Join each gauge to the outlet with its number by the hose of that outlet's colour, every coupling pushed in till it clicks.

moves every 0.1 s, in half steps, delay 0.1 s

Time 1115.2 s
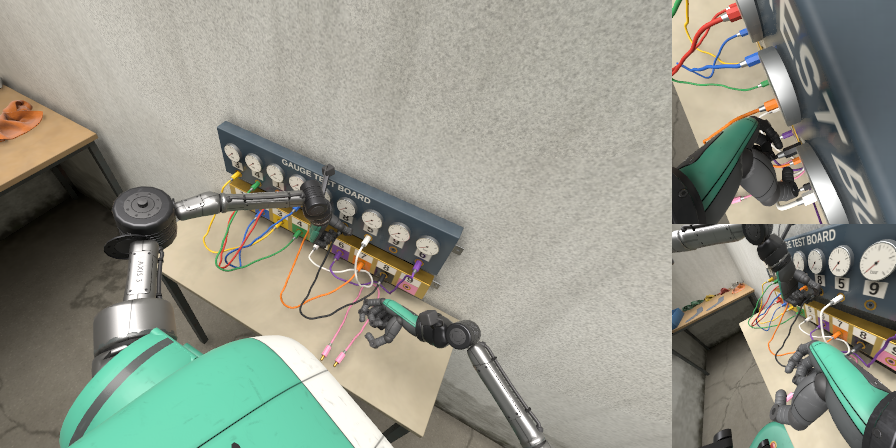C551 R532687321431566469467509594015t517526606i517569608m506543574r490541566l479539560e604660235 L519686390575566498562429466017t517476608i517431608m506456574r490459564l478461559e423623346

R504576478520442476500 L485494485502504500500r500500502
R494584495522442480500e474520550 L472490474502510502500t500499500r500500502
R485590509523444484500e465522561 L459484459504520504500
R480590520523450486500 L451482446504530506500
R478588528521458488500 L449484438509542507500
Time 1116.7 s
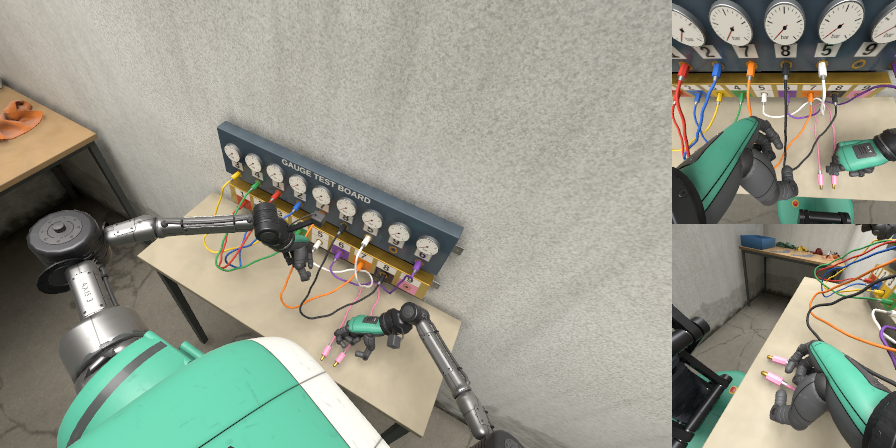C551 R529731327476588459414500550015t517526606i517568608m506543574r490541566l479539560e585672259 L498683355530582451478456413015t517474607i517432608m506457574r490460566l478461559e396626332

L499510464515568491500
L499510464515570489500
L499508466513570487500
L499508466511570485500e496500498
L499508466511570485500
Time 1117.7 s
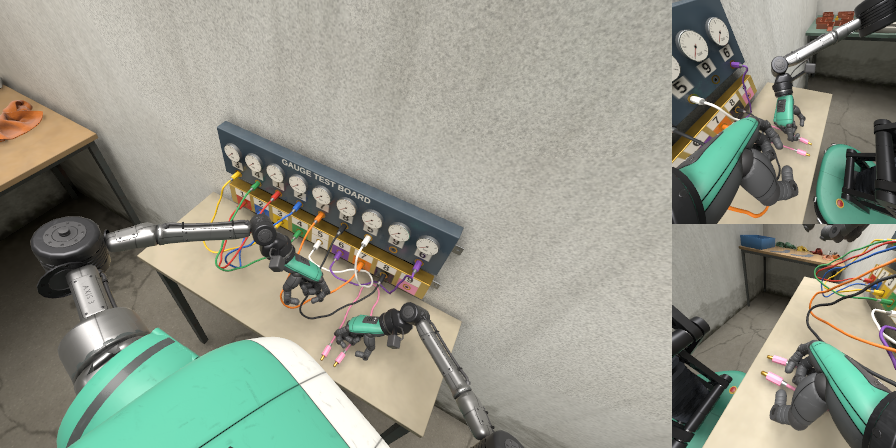C551 R529731327476588459414500551015t517526606i517568608m506543574r490541566l479539560e585672259 L496688337493588454401488491015t517474607i517432608m506457574r490460566l478461559e397630333

L500506474499552486500
L500504478497544488500e524502518
L499504482497538490500e526498518
L499504488497530492500
L502502494498520494500
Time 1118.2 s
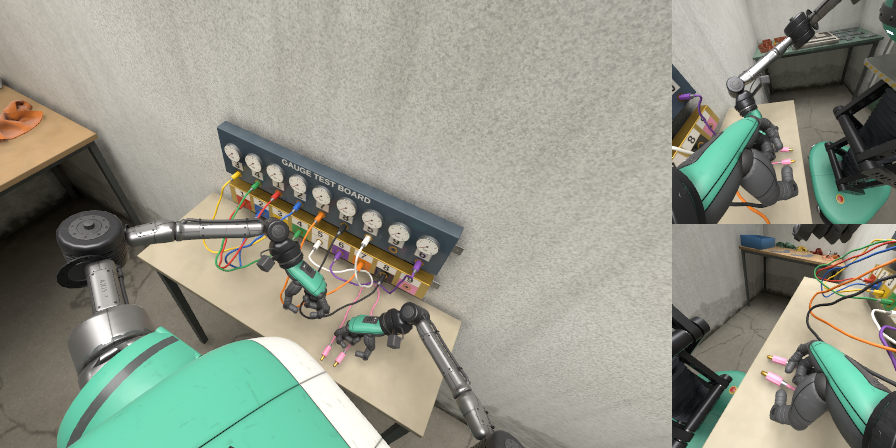C551 R529731327476588459414500551015t517526606i517568608m506543574r490541566l479539560e585672259 L496690332485588456405499531015t517474607i517432608m506457574r490460566l478461559e403630337

L502500496498510498500
hold
hold
L498500500500500500500
hold
hold
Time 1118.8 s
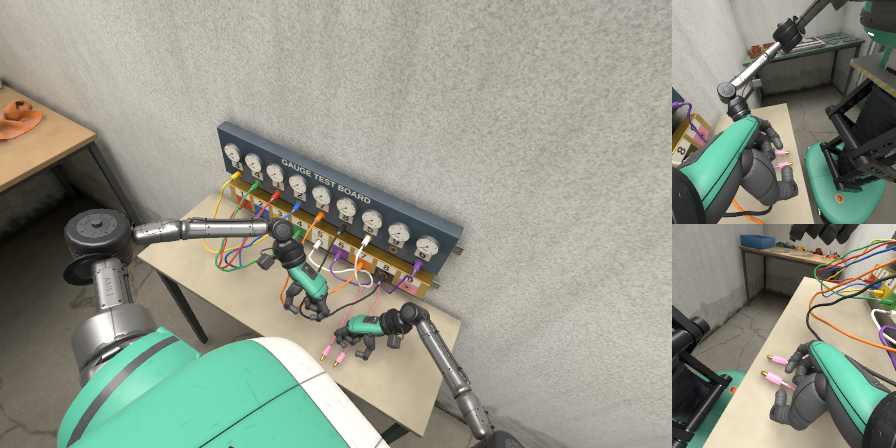C551 R529731327476588459414500551015t517526606i517568608m506543574r490541566l479539560e585672259 L496690332484588456406500533015t517474607i517432608m506457574r490460566l478461559e404631338

R487506493508496495500
R473516488515492493500
R471524488517490493500
R479528492513492493500
R488528495
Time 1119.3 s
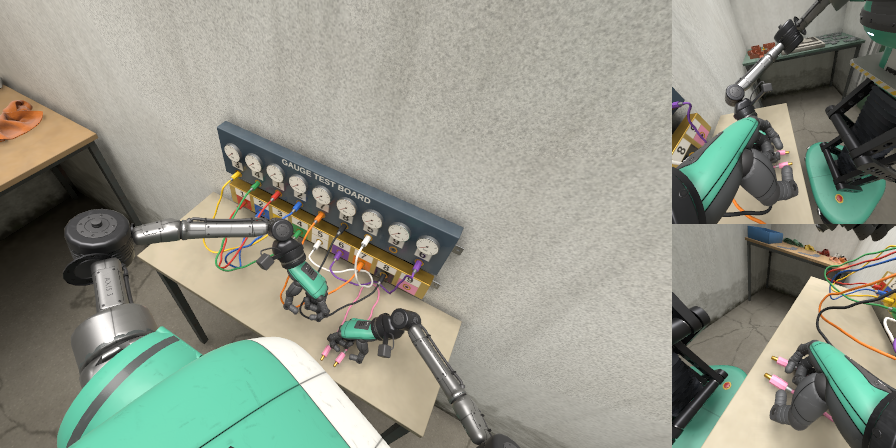C551 R525735326483593467411500545015t517526606i517568608m506543574r490541566l479539560e584674258 L496690332484588456406500533015t517474607i517432608m506457574r490460566l478461559e404631338

R496524496
R504514496
R509504493
R513500493
R511502493
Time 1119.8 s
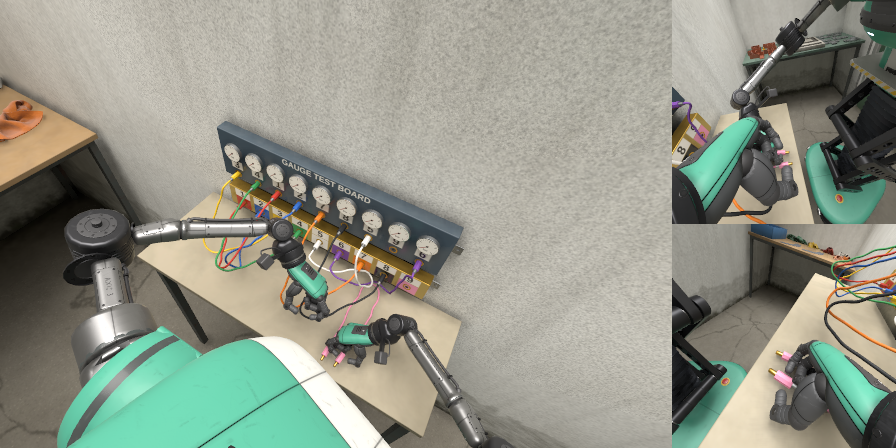C551 R526739325484593468411500545015t517526606i517569608m506543574r490541566l479539560e584675256 L496690332484588456406500533015t517474607i517432608m506457574r490460566l478461559e404631338

R508506495492500505500
R502510500485500507500
R498512502483500507500
R496512502488500505500
R498508500494500502500
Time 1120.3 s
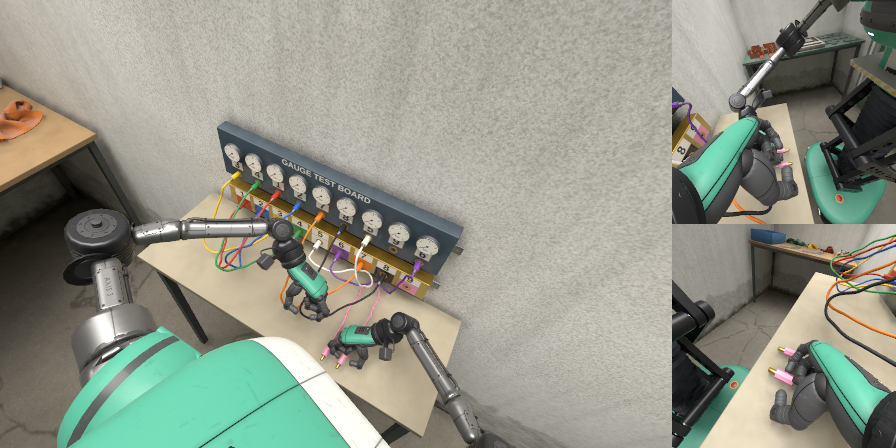C551 R526741324479589459411500545015t517526606i517568608m507543573r490541566l479539560e581676259 L496690332484588456406500533015t517474607i517432608m506457574r490460566l478461559e404631338

hold
hold
hold
Rm499501503
Rt500505500i500495500m500501502
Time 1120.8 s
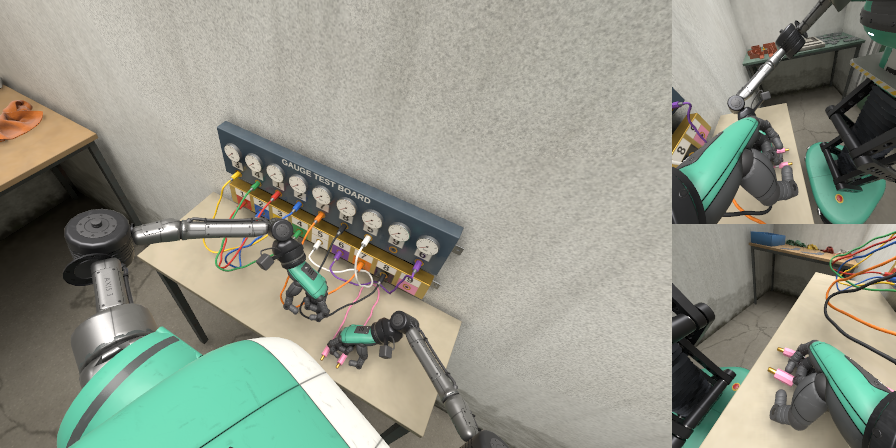C551 R526741324479588458411500545015t517526606i517568608m506543573r490541566l479539560e580676259 L496690332484588456406500533015t517474607i517432608m506457574r490460566l478461559e404631338

R500502498t500511500i501489500
Rt500506498i501495498m500500501r500500499l500500499
Rt501511494i502489493m500500498r500500497l500500498
Rt503517490i504484488m500500497l501500497
Rt503518490i504483489m500500497r500500497
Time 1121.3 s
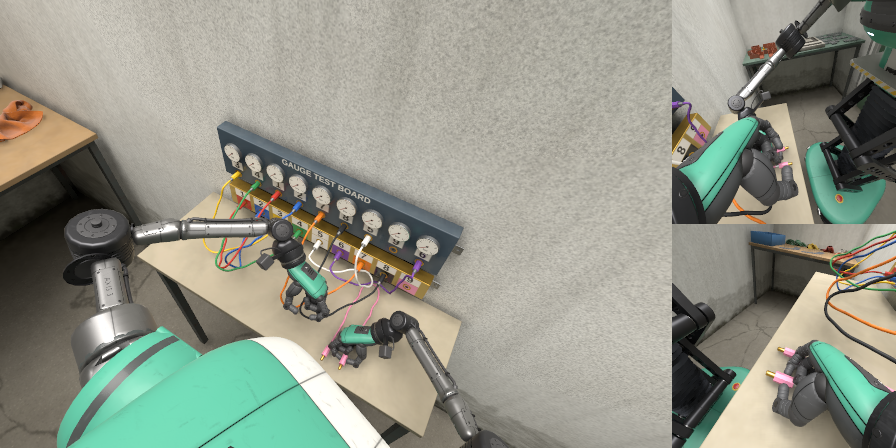C551 R526741324479588458411500545002t518535604i518560605m507544570r490540564l479539558e580676259 L496690332484588456406500533015t517474607i517432608m506457574r490460566l478461559e404631338

Rt502518491i503482491m500500497r500500497l501501497
Rt501515493i503485494m500500497r500500497
Rt501510495i502488495m500500497r500500497l500500498
Rt501507496i502491496m500500497r500500497l500500498
Rm500500497l500500498
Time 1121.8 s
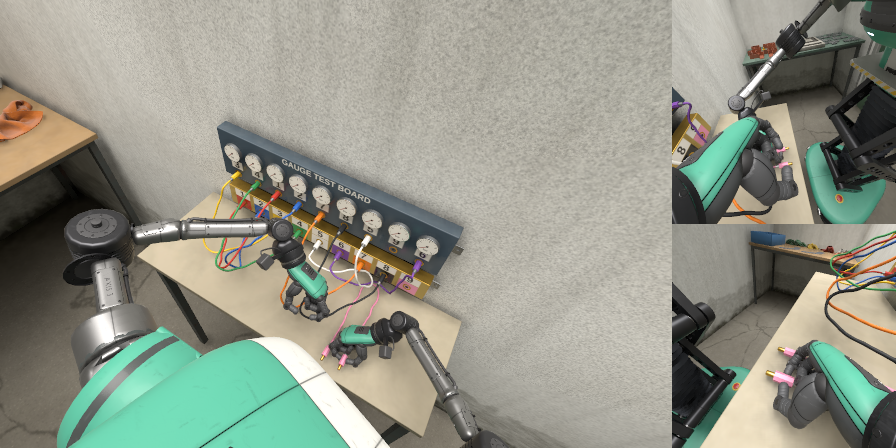C551 R526741324479588458411500545001t518536605i518561607m507544566r490540559l479540554e580676259 L496690332484588456406500533015t517474607i517432608m506457574r490460566l478461559e404631338

Rr500501497l500501498
Rt500508496m500501498l500501498
Rt500510496i501489495
R500498500m500501499r499501499l500501499
R502492500
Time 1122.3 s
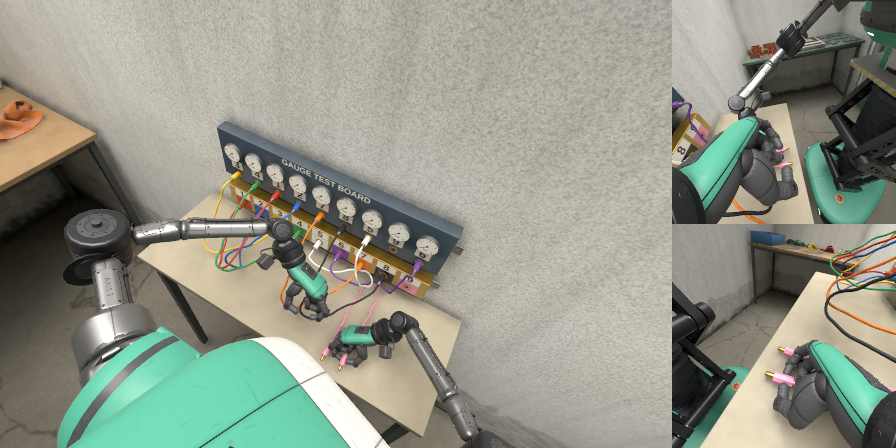C551 R526741324479588458411500545002t518535605i519560607m507545563r490541556l478541551e580676259 L496690332484588456406500533015t517474607i517432608m506457574r490460566l478461559e404631338

R506482496
R513472489500498500500e523486490
R522466480e533482483
R532464475500496500500
R540468471
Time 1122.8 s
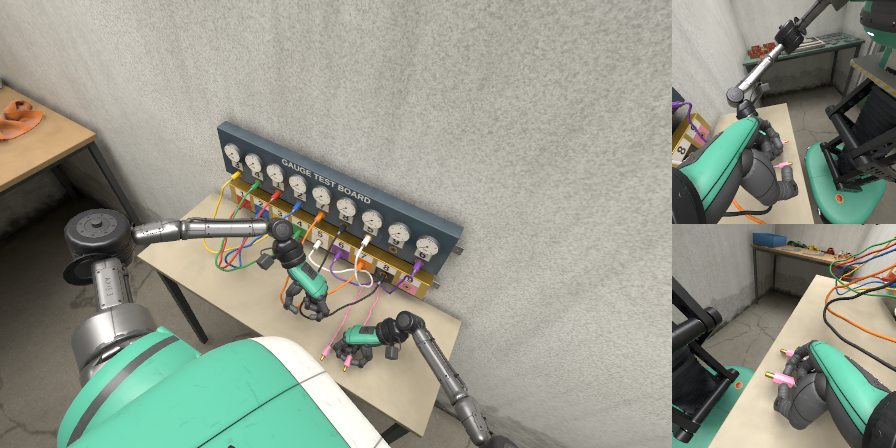C551 R530734321480589458410500544002t517535606i519560607m507545563r490542556l478541551e586673256 L496690332484588456406500533015t517474607i517432608m506457574r490460566l478461559e404631338

R544472470498494502500
R546476468498494502500t502511494r500501500
R546480468498494500500
R544486472500496500500
R536488477500496500500
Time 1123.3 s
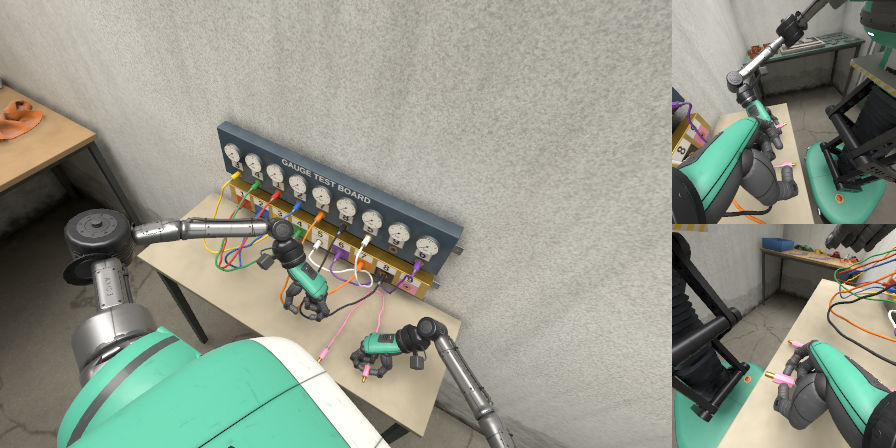C551 R542729313481588457408500540002t517535606i519560607m507545563r490542556l478541551e594670248 L496690332484588456406500533015t517474607i517432608m506457574r490460566l478461559e404631338

R525492484
hold
hold
R500500500
hold
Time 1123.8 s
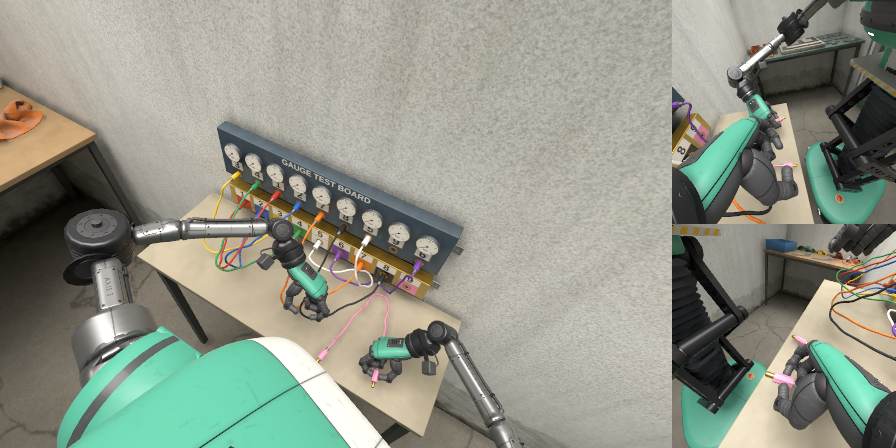C551 R545728311482588457408500539002t517535606i519560607m507545563r490543556l478542551e595670246 L496690332484588456406500533015t517474607i517432608m506457574r490460566l478461559e404631338

L502508498502504500500
L507522493506510498500
L511542489512516495500
L517558487515522493500
L521572486519528490500
L525582486523532488500
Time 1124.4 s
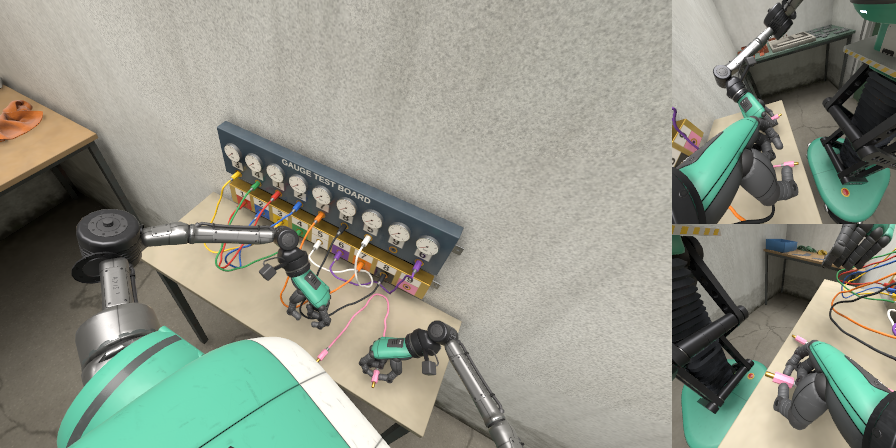C551 R545728310482588457408500539002t517535606i519560607m507545563r490543556l478542551e595670246 L498700330483592465411500545015t517474607i517432608m506457574r490460566l478461559e410634341

L527584486523534486500e548524520
L527580490521532486500e548522518
L526570494517526487500
L520560498513520489500
L516548501509516491500
